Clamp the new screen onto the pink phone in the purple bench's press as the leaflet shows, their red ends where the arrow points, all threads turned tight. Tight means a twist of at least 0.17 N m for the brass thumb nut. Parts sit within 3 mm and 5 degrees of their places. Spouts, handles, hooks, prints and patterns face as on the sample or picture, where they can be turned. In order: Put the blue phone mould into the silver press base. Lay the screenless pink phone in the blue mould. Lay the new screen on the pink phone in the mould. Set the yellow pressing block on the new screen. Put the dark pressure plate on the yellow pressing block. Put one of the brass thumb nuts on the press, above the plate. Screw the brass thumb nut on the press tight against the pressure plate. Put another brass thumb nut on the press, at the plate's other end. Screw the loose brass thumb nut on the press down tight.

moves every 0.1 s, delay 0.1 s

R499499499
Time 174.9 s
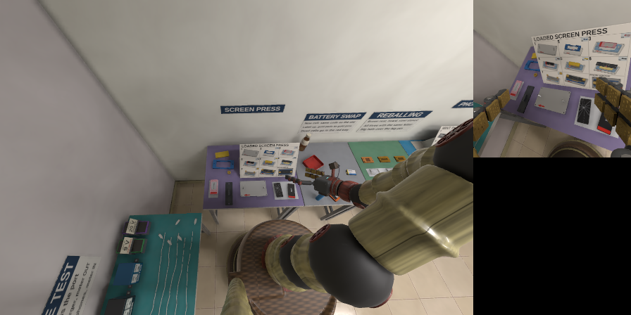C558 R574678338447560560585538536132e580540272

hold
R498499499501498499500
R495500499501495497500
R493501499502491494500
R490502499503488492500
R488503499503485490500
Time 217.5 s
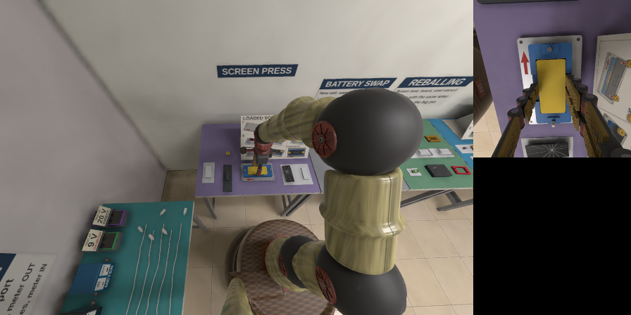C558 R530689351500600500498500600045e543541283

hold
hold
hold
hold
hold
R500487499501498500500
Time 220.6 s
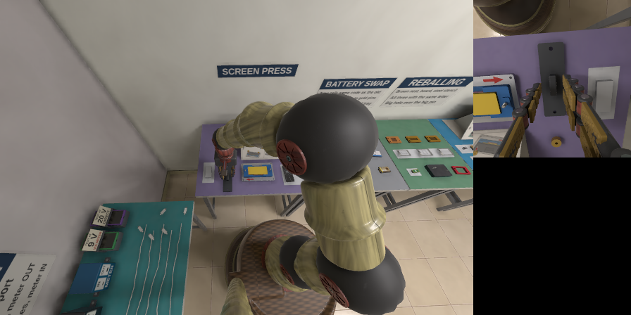C558 R492686342500600499400500499036e530541281

R501508498
R501506499
R501503499
hold
hold
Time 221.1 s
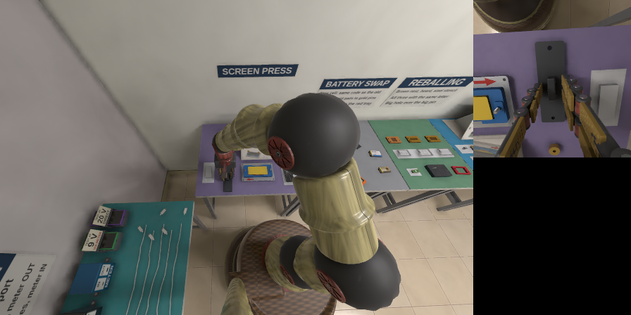C558 R491691342500600500400500498030e528543283

hold
hold
hold
R501487500
R503476500500502501500
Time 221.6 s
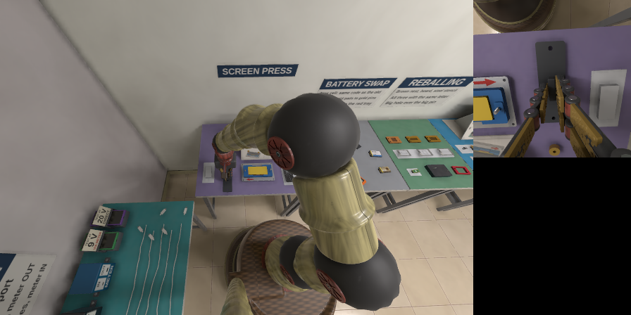C558 R492691342500600500400500498013e529543283

R511467501503514503500
R521467502506527504500
R529472504507534505500
R531482505506535505500
R531492505503535504500
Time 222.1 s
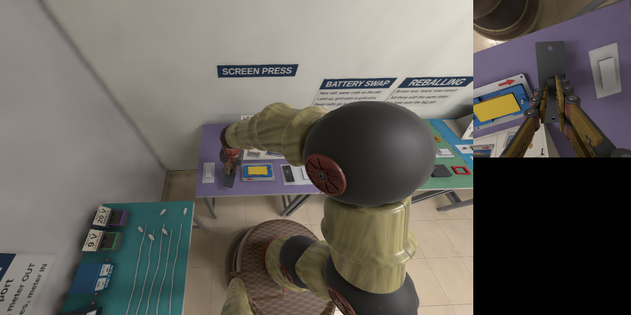C558 R499678343495600508405493529013e538537271

R530496506501535503500
R530498506499535502500
R530499506498534502500
R531500506497534501500
R532500506495535500500
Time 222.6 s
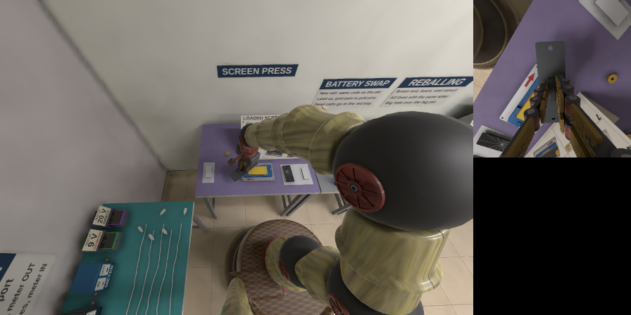C558 R514676346495599512441488580013e543536267

R532500507492534499500
R530501508491531499500
R523505506494523498500
R514507503497514498500
R506505500499506499500
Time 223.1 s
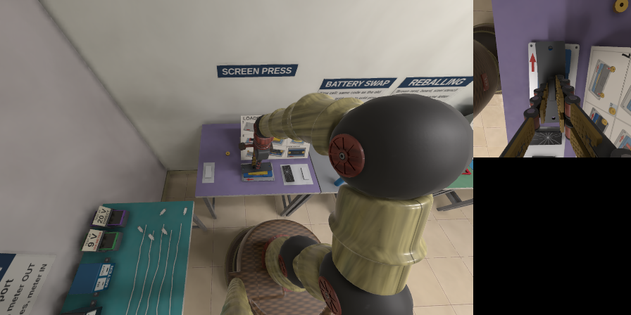C558 R529678350499600501492499600013e544537275

R502500500
hold
hold
R501499500
R501501500
R501502500
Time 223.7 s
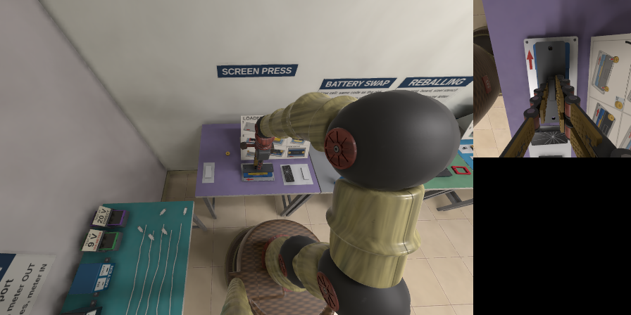C558 R530680350500600500497500600013e544538277

R501502499
R501501499
R501501499
R500502499
R500502499
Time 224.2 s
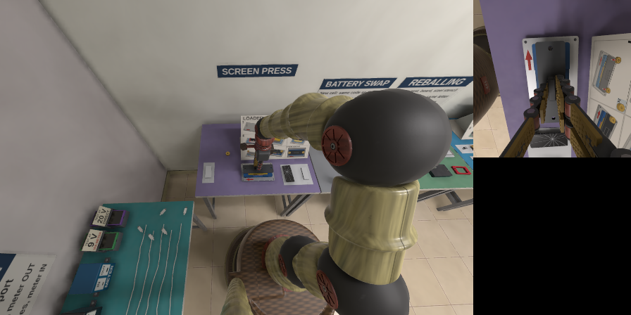C558 R530682350500600500497500600013e544538278

R501501499
hold
hold
hold
R501500499
R501503499
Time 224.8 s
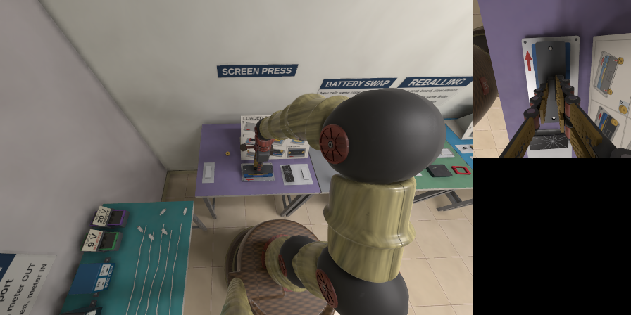C558 R530683350500600500497500600013e544539279

R501504499
R500502499
R500500499
hold
hold
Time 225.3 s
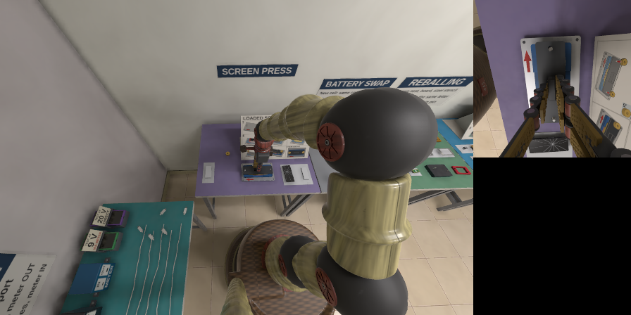C558 R530685350500600500497500600013e544539280

R501499499500500500511
hold
hold
hold
R501498500
hold
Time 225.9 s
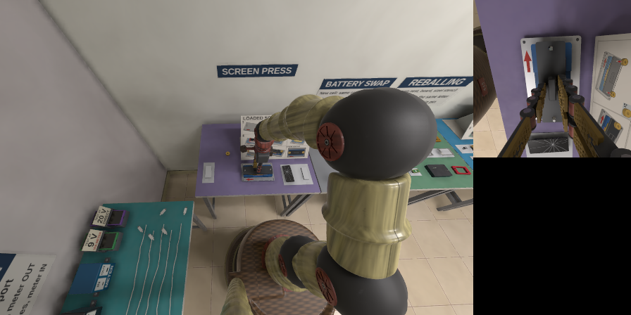C558 R530685350500600500497500600024e544539280

hold
hold
R500488499501494500500
R498479500502486500500
R493477503508470501500
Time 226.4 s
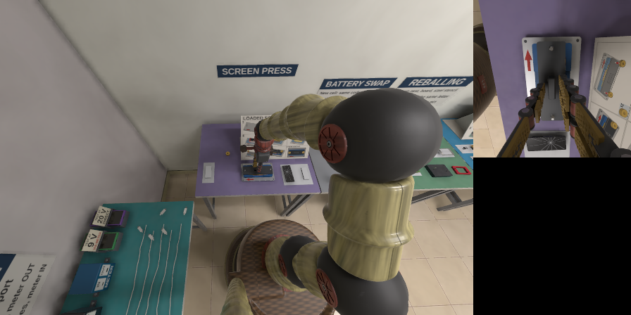C558 R530681350500600501488499599024e544538277

R488485506514455500517
R485491507518447498500
R485494508521446495500
R485497509520447492500
R485498509518447490500
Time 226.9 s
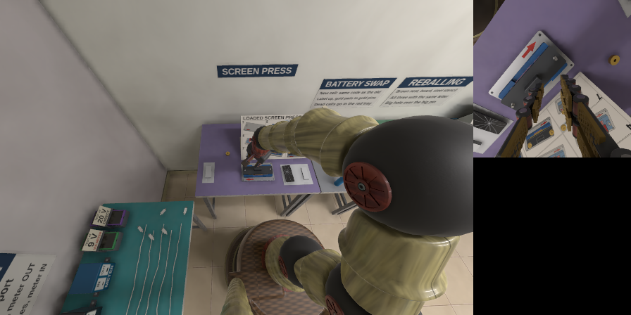C558 R523677354494596527421479558032e546536266

R485499509514447486500
R486498510511448484500
R485498510508448482500
R485499510507449481500
R485499509507449480500
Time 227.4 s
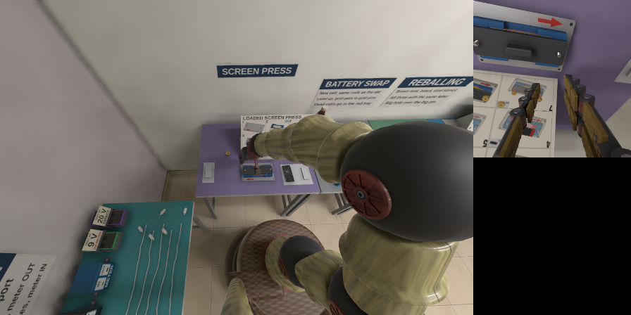C558 R514677360488592538409505459041e544537266

R486498509507449480500
R486498509507448480500
R486498510507449481500
R486498510507449481500
R485498510508449480500
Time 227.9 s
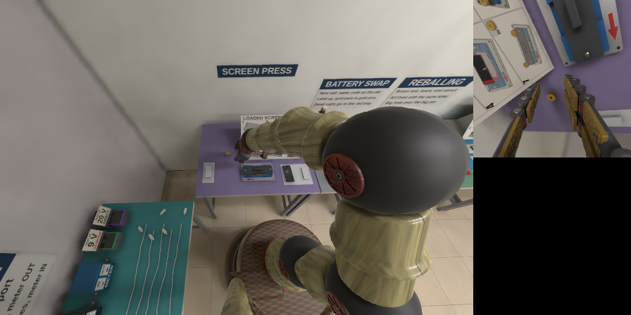C558 R507677365487592538474533409041e542538271

R485498510507448480500e493505513
R485499511505448479500e491505516
R484499512503449479500e489505519
R483500511502449478500e487505521
R483501511502449479500e485507522
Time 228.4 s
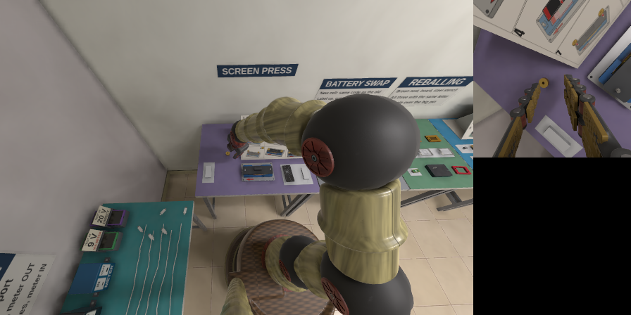C558 R499677371488593533567532433041e538539277

R484503511501449479500
R486509510501448480500
R488514508501451483500
R493517505501468490500
R498515501501487496500
